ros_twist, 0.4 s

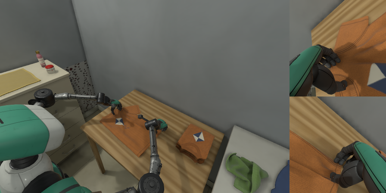R 722 -193 18, 8 1 -100, 100 -1 8, 26, tips 15 27 124, 21 67 125, 4 69 125, -13 63 122, -27 65 109. L 669 170 17, 1 -1 -100, -100 0 -1, 48, tips 15 -15 124, 21 -78 125, 4 -78 125, -13 -79 122, -27 -81 109. Base. Camera 165 -473 812, 63 46 -63, 61 -79 3

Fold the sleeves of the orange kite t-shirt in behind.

right_twist: {linear: {x: 0.036, y: -0.001, z: 0.000}, angular: {x: 0.00, y: 0.00, z: 0.00}}
right_gripper: {position: 0.026}
right_thumb: {thumb_x: 0.000, thumb_y: 0.000, thumb_z: 0.000}
right_index: {index_x: 0.000, index_y: 0.000, index_z: 0.000}
right_middle: {middle_x: 0.000, middle_y: 0.000, middle_z: 0.000}
right_ring: {ring_x: 0.000, ring_y: 0.000, ring_z: 0.000}
right_little: {little_x: 0.000, little_y: 0.000, little_z: 0.000}
left_twist: {linear: {x: 0.000, y: 0.000, z: 0.000}, angular: {x: 0.00, y: 0.00, z: 0.00}}
left_gripper: {position: 0.048}
left_thumb: {thumb_x: 0.000, thumb_y: 0.000, thumb_z: 0.000}
left_index: {index_x: 0.000, index_y: 0.000, index_z: 0.000}
left_middle: {middle_x: 0.000, middle_y: 0.000, middle_z: 0.000}
left_ring: {ring_x: 0.000, ring_y: 0.000, ring_z: 0.000}
left_little: {little_x: 0.000, little_y: 0.000, little_z: 0.000}
cmd_vel: {linear: {x: 0.000, y: 0.000}, angular: {z: 0.000}}
